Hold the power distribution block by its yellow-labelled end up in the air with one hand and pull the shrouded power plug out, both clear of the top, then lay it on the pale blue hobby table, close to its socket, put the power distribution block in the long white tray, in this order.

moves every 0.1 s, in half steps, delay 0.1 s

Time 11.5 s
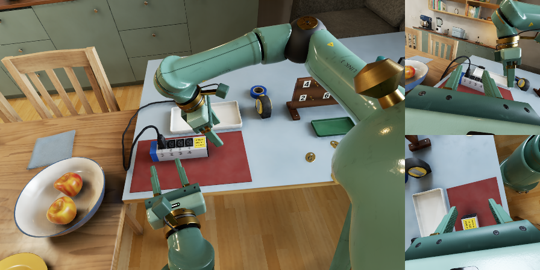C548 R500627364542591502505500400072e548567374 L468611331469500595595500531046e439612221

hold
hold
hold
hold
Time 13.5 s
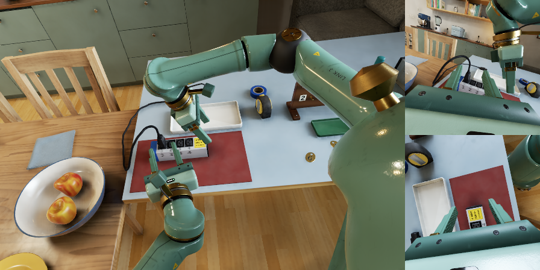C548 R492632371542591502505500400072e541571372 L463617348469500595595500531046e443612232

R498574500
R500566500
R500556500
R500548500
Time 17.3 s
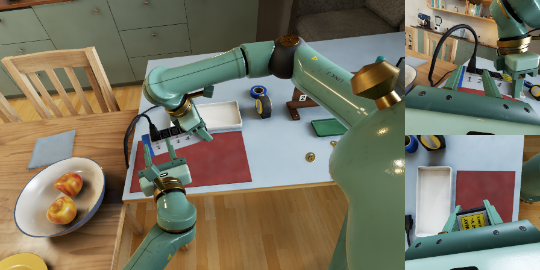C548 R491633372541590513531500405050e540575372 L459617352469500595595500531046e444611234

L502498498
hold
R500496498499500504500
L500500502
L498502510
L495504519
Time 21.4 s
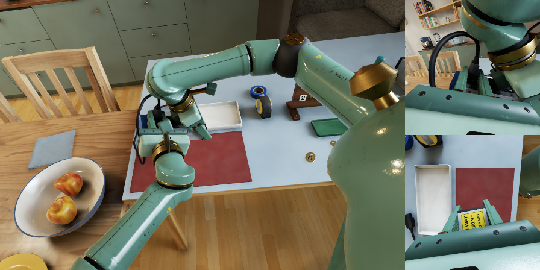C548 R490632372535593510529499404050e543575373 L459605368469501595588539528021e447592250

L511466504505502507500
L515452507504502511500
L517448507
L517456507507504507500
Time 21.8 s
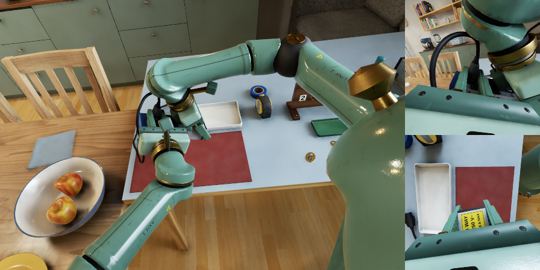C548 R489631372533594509529500404050e544575373 L459603368469501595587541528021e447590250

R505508497 L506474503
L512476500
L514492502504502501500
R503502496 L508512501504502499500
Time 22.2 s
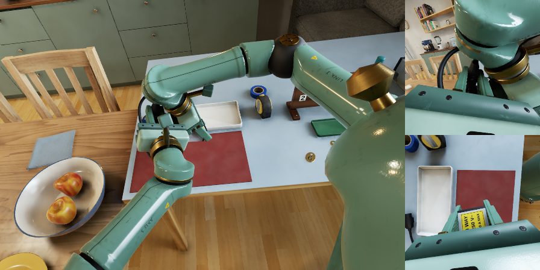C548 R490632372540591513531500405050e540575372 L459601368469500595586542528021e447590250

L504510499
L504502499502502502500
R500492500
hold
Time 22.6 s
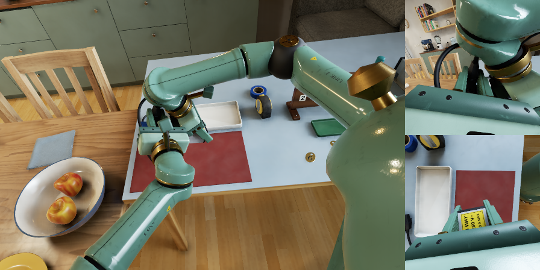C548 R491633371541590513531499405050e540575372 L459603368469499595587539529021e447593250

hold
hold
R502496500 L503494496
R506498501 L499492492
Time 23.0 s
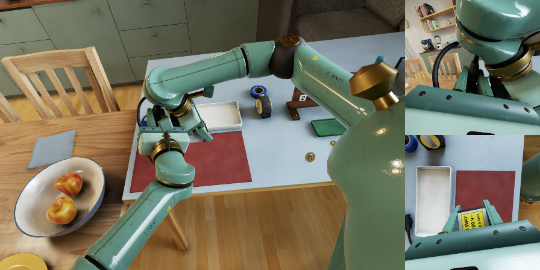C548 R491633371540591513531499405050e540575372 L459603368469499595587539529021e447592250

R509500506 L497490483
R512504512 L494488475
R511504520 L496488465
R510502526500502500500 L501490458502500502500e479492470
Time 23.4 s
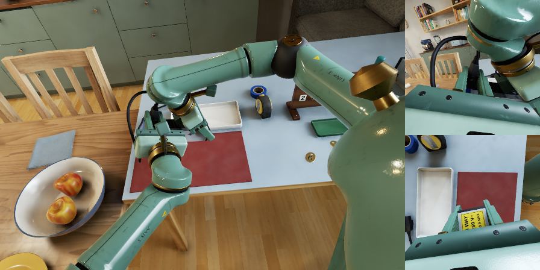C548 R493634373540591513531499405050e542576373 L458603364470500595587541528021e445591247

R512502535503502496500 L504506456495500503500
R519504542503504492460 L501526460487500506500
R530504550504506487490 L495544473480500509500
R537504555505506485490 L492552486472500511500
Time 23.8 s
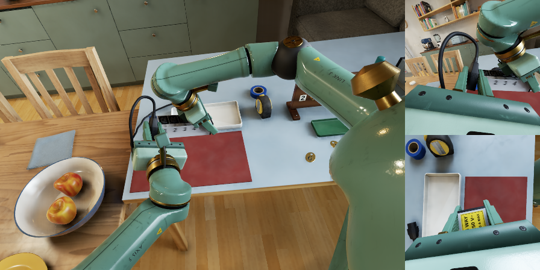C548 R496636382545588513529499404050e543577373 L458606356470505595586545525021e441589241

R540506558505506483490e498496500 L496552499467502512500
R542506560505508481500e494498497 L499544506465502514500
R542506560505508481500e489504496 L501540508465500514500
R542506558505506483500e489504496 L501538508465500514500
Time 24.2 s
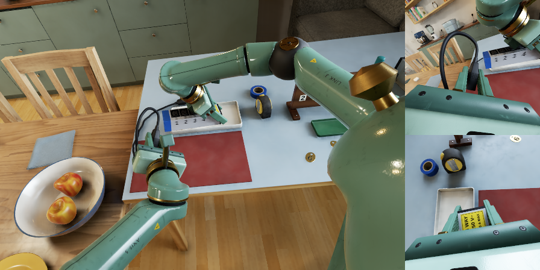C548 R505638394559580513523499403050e542577373 L457616357469524592581558512021e441583243

R541504556505506483500e489508494 L503536507465500514500
R536502551505506485500e487516494 L503534507463500514500
R526504537504504489500e491518494 L501536508463500514500
R518502524503502492500e495512495 L501534508465500514500
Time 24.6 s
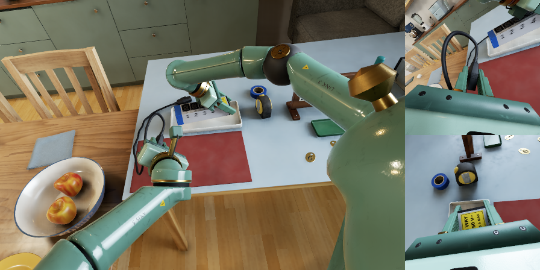C548 R513639406570571512518499402050e539579371 L457624359466543584574567496021e447574251

R508498510 L501534506465500514500
R502496502 L501534504465500514500
L501534506465500514500e542496538
L501532506465500514500e535518533
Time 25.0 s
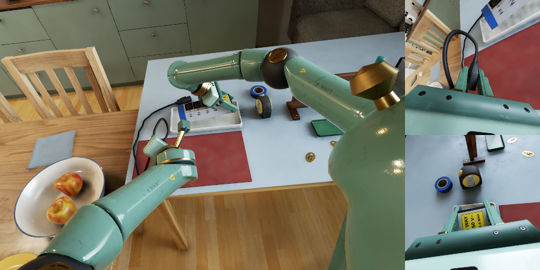C548 R515640408572568513518500402050e538581370 L457632360461559571567571478021e456568259

L501534504467500512500e529534530
L501534504472500511500e528538525
L502536502478502510500e525538521
L502534500484502507500e516540513
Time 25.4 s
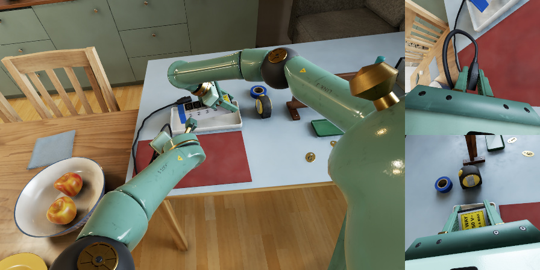C548 R515640408572569513518500402050e538581371 L457640362455570556561570462021e462573266

L502534498493500503500e505542505
L500532498e502536502
L500524500
R500496498499500504500 L500514500500500500515
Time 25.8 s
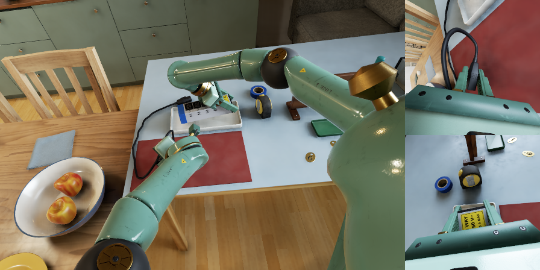C548 R514640408572569513518500402050e538581371 L457647362454572553559569458021e465581267

L498502500
L493494503
L496496501
hold
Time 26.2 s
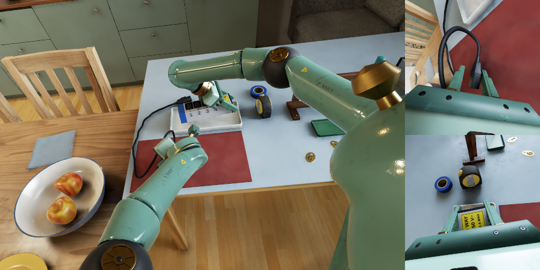C548 R515640408571569512518500402050e538581371 L456648363454572552559569458036e465583267

L505496495
L510498488
L518498477
L526498470
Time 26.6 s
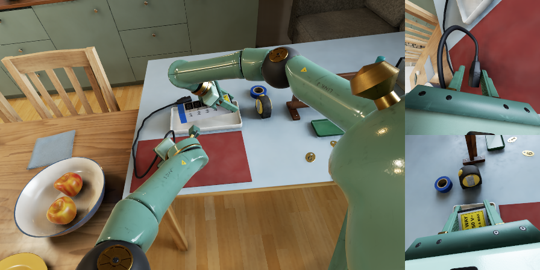C548 R515640408571569512518499402050e538581371 L457648361454572553559569458036e464582267

L533496463
L538498456
L544498449
L547498441
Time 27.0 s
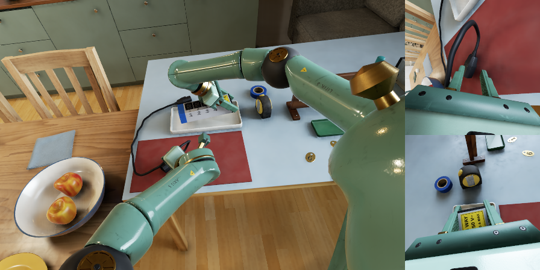C548 R515640408571569512518499402050e538581371 L464648353454571553559569458036e461579265

L545498429
L539496420
L530496414e481468480
L523496415
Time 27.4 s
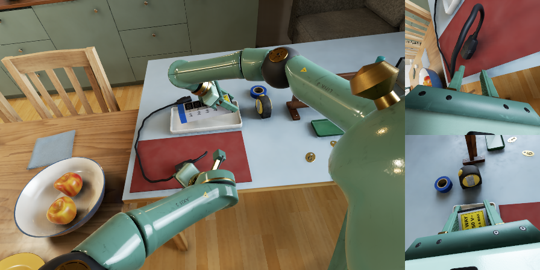C548 R515640408571569512518499402050e538581371 L473647338454571553559569458036e457574261

L514496433
L508498455
L504500478
L504500491
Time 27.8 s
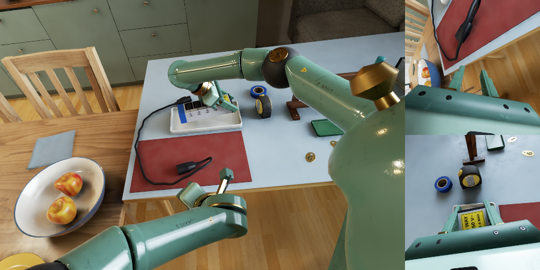C548 R515640408571569512518500402050e538581371 L475647326454571553559569458036e453569257

hold
hold
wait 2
R500506502
R497514506499500504500
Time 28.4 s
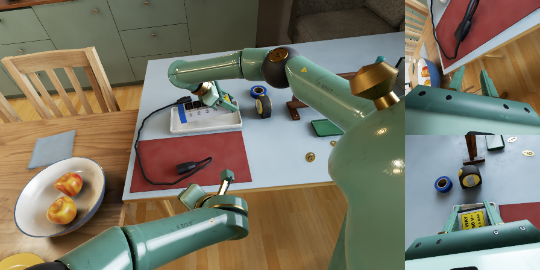C548 R515640408571569512518500402050e538581371 L476647325454572552559569458036e454569257

R494526509499500506500
R494530511501500508500
R495532507
R496528501
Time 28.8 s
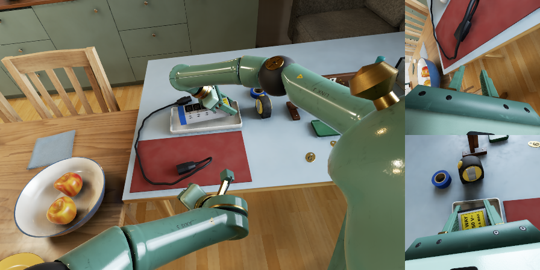C548 R514646410569571512517500401050e537586370 L476647325454572552559569458036e454569257

R498522500
R500512500
R500504498499500504500
hold
